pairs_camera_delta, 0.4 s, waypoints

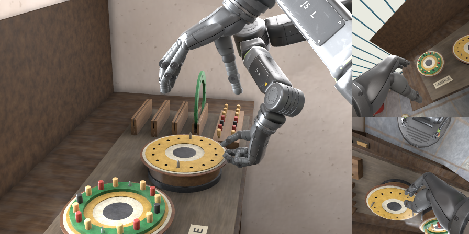R 139 93 1118, -80 21 56, 34 93 14, 12, tips 13 23 124, 23 49 125, 6 52 125, -10 42 56, -21 42 51. L 45 -54 716, 0 92 39, 98 8 -20, 96, tips 15 12 123, 21 -106 124, 4 -106 125, -13 -107 122, -28 -104 102. Base. Camera 620, 0 -92 -39

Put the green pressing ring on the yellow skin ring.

R: position x=+18 y=-5 z=-12 rotation rx=+0.0 ry=+0.1 rz=+0.0 grip=+1 thumb thumb_x=+0 thumb_y=-1 thumb_z=+0 index index_x=+0 index_y=+0 index_z=+0 middle middle_x=+0 middle_y=+0 middle_z=+0 ring ring_x=-1 ring_y=+0 ring_z=+1 little little_x=+0 little_y=+0 little_z=+0 | base forward=+0 left=+0 turn_left=+0.0
